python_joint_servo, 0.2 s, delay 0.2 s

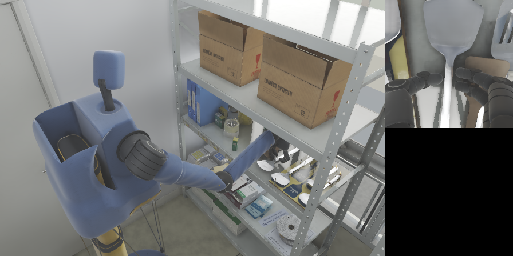R joints 42 3 -6 68 19 -112 -102, 969 -253 1017, -3 2 -100, 6 100 2, 25, tips 0 -25 158, 15 23 160, -15 23 160. Torso joints 931. Base. Camera -280 -1053 2371, 46 64 -62, 80 -60 -3
arm.servo_j([0.737, 0.052, -0.100, 1.184, 0.337, -1.963, -1.784])
arm.gripper.move(0.025)
arm.move_thumb(0.000, -0.025, 0.158)
arm.move_index(0.015, 0.023, 0.160)
arm.move_middle(-0.015, 0.023, 0.160)
torso.move(0.931)
base.move(0.000, 0.000, 0.000)

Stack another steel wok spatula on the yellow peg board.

arm.servo_j([0.736, 0.050, -0.098, 1.179, 0.336, -1.957, -1.784])
arm.move_index(0.015, 0.022, 0.160)
